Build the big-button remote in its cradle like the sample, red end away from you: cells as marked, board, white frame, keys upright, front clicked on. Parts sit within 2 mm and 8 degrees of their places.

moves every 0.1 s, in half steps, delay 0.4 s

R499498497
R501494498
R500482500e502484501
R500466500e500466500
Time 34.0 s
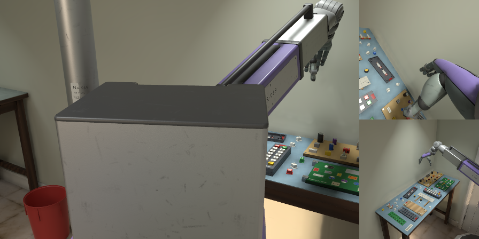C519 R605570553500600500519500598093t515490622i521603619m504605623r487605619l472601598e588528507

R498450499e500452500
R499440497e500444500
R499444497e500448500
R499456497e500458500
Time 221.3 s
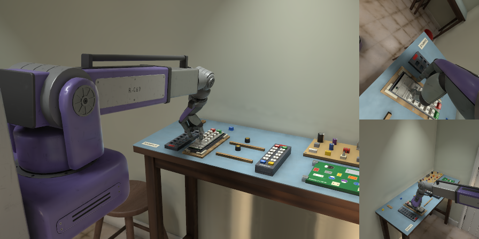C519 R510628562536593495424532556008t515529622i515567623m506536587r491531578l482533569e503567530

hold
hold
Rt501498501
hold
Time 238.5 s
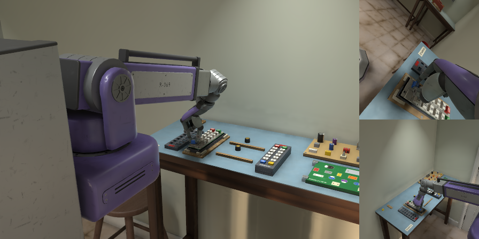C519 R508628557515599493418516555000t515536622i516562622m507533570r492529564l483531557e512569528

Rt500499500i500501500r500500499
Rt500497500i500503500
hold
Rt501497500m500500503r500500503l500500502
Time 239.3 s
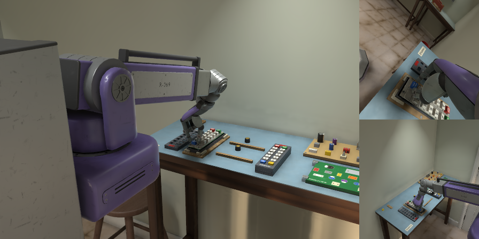C519 R508628557515599493418516555003t515532622i516566622m507533570r492529565l483531557e512569528

Rt500499500m500501503r500501503l500500505
R498494499t500501500i500501500m499502507r499501506l500502506
R498486499t501506499i501497500m499502505r499501503l501501503
R500478507501500498500t500501500i500502500m500502504r500501503l500501503
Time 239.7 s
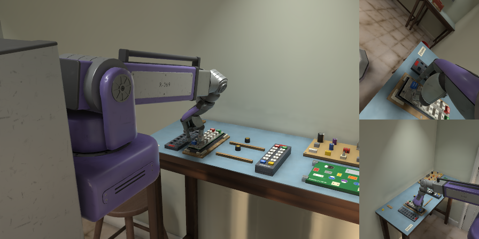C519 R508628557515599493418516555007t515529622i515568623m506534580r492530571l482531564e512569528

R500476523503500499500i500499500
R502482552507500500500t500503499i500498499m501500500r500499500l501501500
R500490586512498500500t500499500i500501500m500500501r499500500l501501500
R501496617515498498500t500499500i500501500m499500500
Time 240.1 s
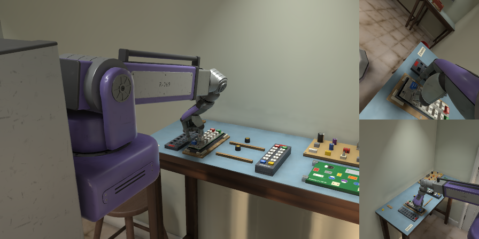C519 R508627558515599493418516555006t515530622i515567623m506535585r491531577l482532569e512568528

R499498632518498497500t500503499i500499500m500500499r500500499
R500498637520500498500t501508498i501493499m500498496r501499496l501499497
R500498637520498498500t501511496i501490498m500498496l502499496
R500498637520498498500t501508497m500498496r500499496
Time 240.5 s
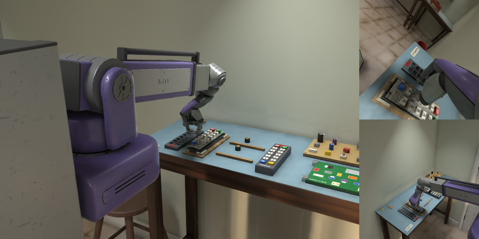C519 R508624567515599497418514556004t515532621i516565622m507536587r491531578l482532570e512566535

R499498639520498498500t500504499m500498496r500499496l502499496
R499500639520500498500m500498496r500499496l501499496
R499500639520500498500i500499500m500499496r500499496l501499496
R500500626520500498500t499489503i499511502m500503506r499501505l499502507
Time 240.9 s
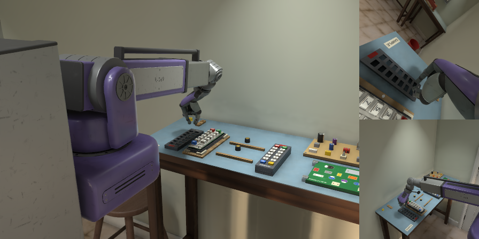C519 R508624598517598510417509556000t516539619i516559621m506535583r492531575l483532567e513568561

R501500605517500499500i499509502r499502506
R501510573513500498500r500502504
R501528538r500501501
R500536512t500498501
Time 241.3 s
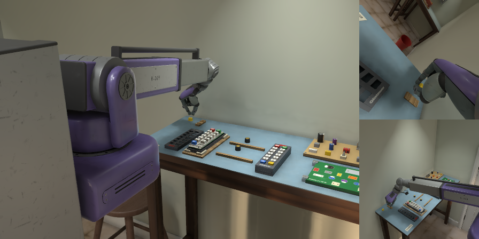C519 R508624622518596520417504556000t516541619i517556621m506533579r492530572l483530563e513569577

R502530501
R501518498
R501508498
hold
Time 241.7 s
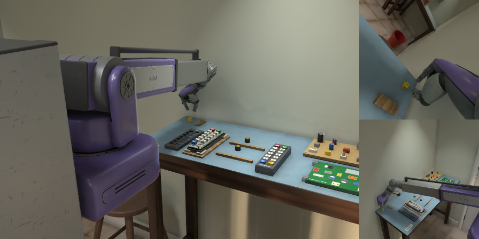C519 R508628639519594527417500556005t515530621i516566623m506536586r491532578l482532570e514575590

hold
hold
hold
R500500496
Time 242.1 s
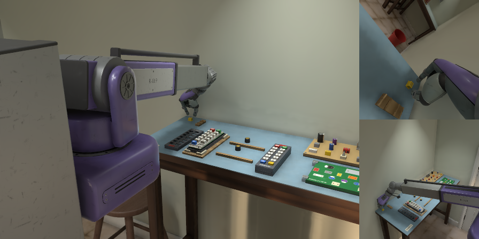C519 R508631639519594528417500556007t515529622i516566623m506536586r491532578l482532570e514578590

R500504496
R499512495502502501500
R496518495502504501500
R496516495
R498510496t500503500i499502500
R500504496t500506500i500499500
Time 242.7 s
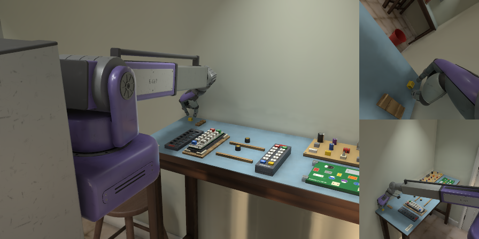C519 R508633639519594528417500556007t515529622i516566623m506536586r491532578l482532570e514579589

R501502498t500506500
Rt500505500
Rt500504500i500497500
Rt500505499i500496499
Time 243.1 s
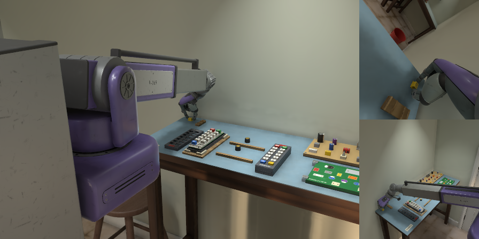C519 R507636639519594528418500558004t515532622i515566623m506536586r491532578l482532570e513582589

Rt500502499i500498500
Rt501506497i501494499m500499498r500499498l501500499
Rt501510496i501489498m500498496r500499496l501499496
Rt501511495i502487497m500498496
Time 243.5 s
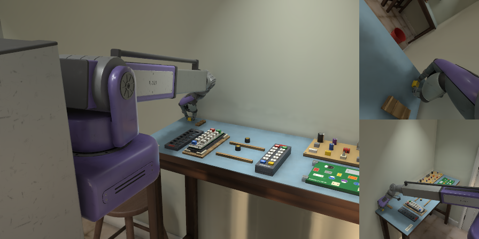C519 R507636639519594528418500558000t515536623i515564623m506536586r491532578l482532570e513582589

R500494496t501511496m500498496r500499496l502499496
R500488496t501512496m500498496r500499496l502500496
R501472494m500499496r500499496l501500496
R502450489m500499496r500499496l501499496
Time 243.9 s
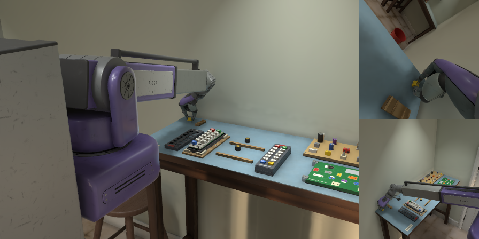C519 R507636639519594528418500558000t515537622i516563622m506535583r491531575l482532567e513582589

R502438469501500503500m500499496r500499496l500499496
R506440439500500507500m500499496r500499496l500500496
R510458408503500511500m501499496r500499496
R513476384504500514500m501499496r500500496l500501498
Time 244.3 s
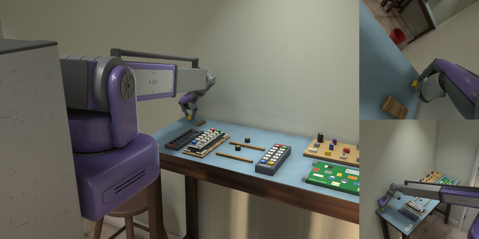C519 R507631638519594528418500558000t515537622i516563622m506533579r492530571l484531562e513578588

R514490366504500516500m500500496r500500496
R514496359503498518500
R513500361503498518500m500500497r500500497
R514500362501498517500
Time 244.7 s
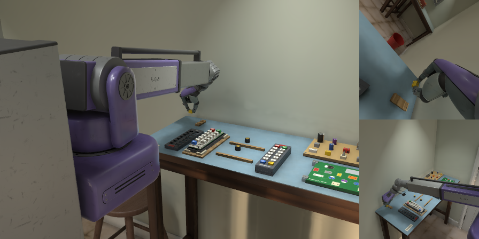C519 R509623623514595530418494558000t515537622i516563622m507532574r492529567l483531558e516572572

R514500362501498517500
R515500360501498517500
R514500362503498518500
R514500362503496518500
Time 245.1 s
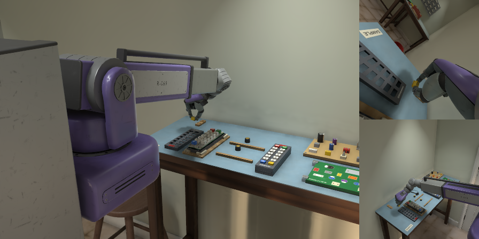C519 R511623596502594533419483557000t515537622i516563622m507532570r492529565l483531557e521573546

R513502373501496517500
R511502391501496514500
R509502422498498511500
R506502455
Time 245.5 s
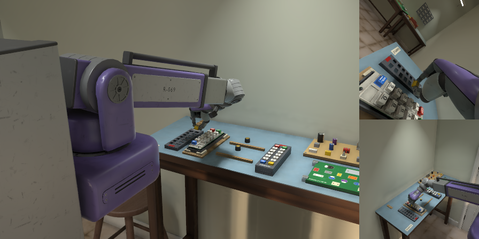C519 R513623572492593535421473555000t515537622i516563622m507532570r492529565l483531556e524575527

R502506480
R501512494
R501512498500500500500
hold
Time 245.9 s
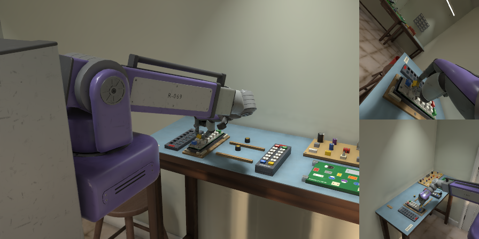C519 R514623553484592536423465554000t515537622i516563622m507532570r492529565l483531556e528578507

hold
hold
hold
hold
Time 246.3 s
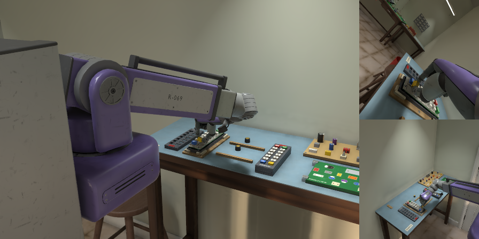C519 R514625552484592536423465554000t515537622i516563622m507532570r492529565l483531556e529580506

hold
hold
R500500500
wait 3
R501502498502500501500
R501506498
R501512498505500503500
R501516498505502503500
R501514498505502503500
R501508498
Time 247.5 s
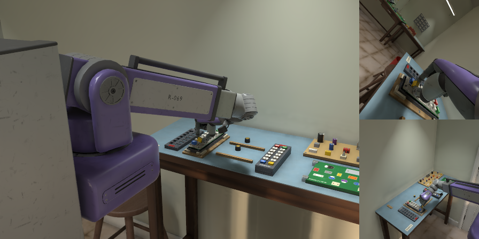C519 R515625552483592536423465554000t515537622i516563622m507532570r492529565l483531556e529581506

R503502499
R504500500t502509497i501491498
Rt500503499i500497499r500500499
R503498499t500499500i500501500r500500501
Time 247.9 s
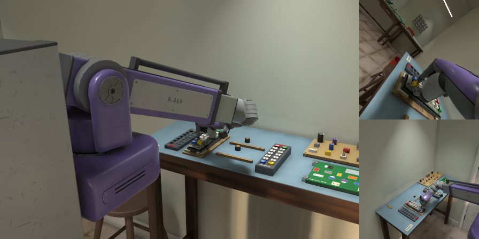C519 R515628552482590539424462553000t515537622i516563622m507532570r492529565l483531556e529584505

Rr499500500
Rt500499500r500500499
Rt500499500i500501500r500500499
Rt500497500i500503500
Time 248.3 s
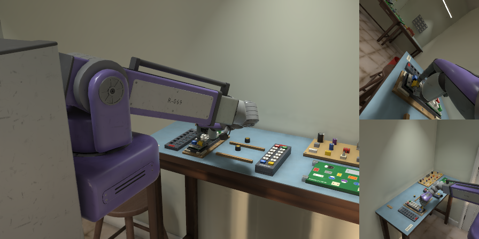C519 R515629552482590539424462553000t515537622i515564622m507532570r492529565l483531556e530584506

hold
Rt500497500m500500503r500500502l500500502
Rt500495500i500502501m500501506r500500505l500500504
Rm499503513r499502509l500500509
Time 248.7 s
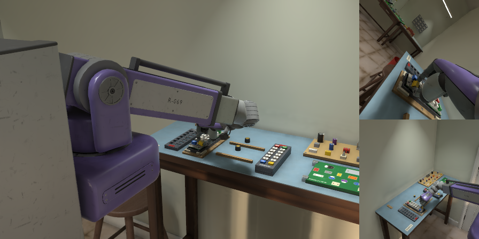C519 R515628552482590539424462553000t515535622i516565622m507532570r492529565l483531557e530584506

Ri499500500l500499508
Rt500498500m499502506r500502506l499501508
Ri499498500m500501503r500501503
Ri500499500m500501503r500501502l500502504
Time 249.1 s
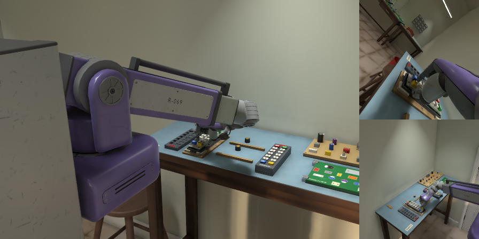C519 R515628552482590539424462553004t515531622i516568623m507532573r492529567l483531558e530584506

Rm500501503r500500502
R501496498m500501503r500500501
R501488498
R496476502l500500501
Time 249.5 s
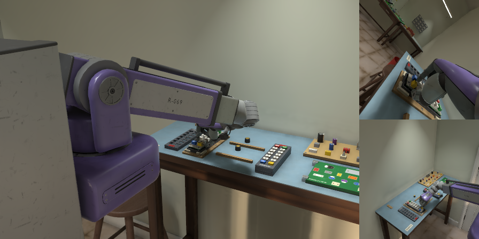C519 R515628552482590539424462553008t515528622i515568623m506535583r492531576l482532568e530584506

R492462509497500498500
R486460524491498495500
R475468546482496492500
R471484553480494491500
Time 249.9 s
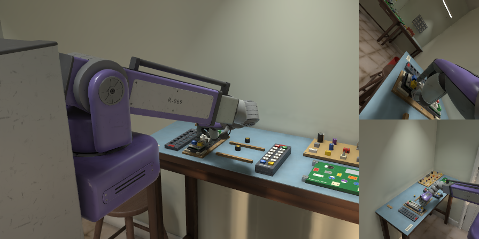C519 R515627552482590539424462553009t515528622i515567623m506536587r491531578l482533570e530582506

R476492541486496492500
R487496522493498496500
hold
hold
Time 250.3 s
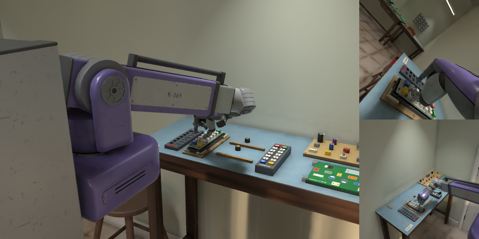C519 R513621557484593533422468554009t515528622i515567623m506536587r491531578l482532570e527576511

R501498498500500500500
hold
hold
hold
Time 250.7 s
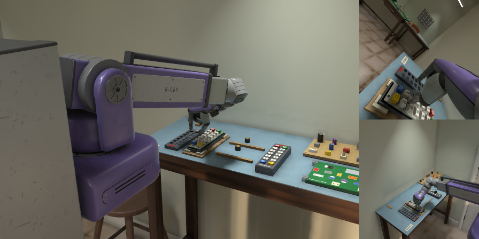C519 R510620563487596526420475555009t515528622i515567623m506536587r491531578l482532570e524573519

Rt500499500i500502500m500501501
Rt500491502i501511501m499506511r499501505l500500502
Rt500478502i503524499m498525528r498508523l499504513
Rt500469501i504530497m498547534r496536541l494524531
Rt501471498i505525496m499553524r497561536l491553531
Rm500540509r498562517l492559515
Rm500525500r500535503l495545498
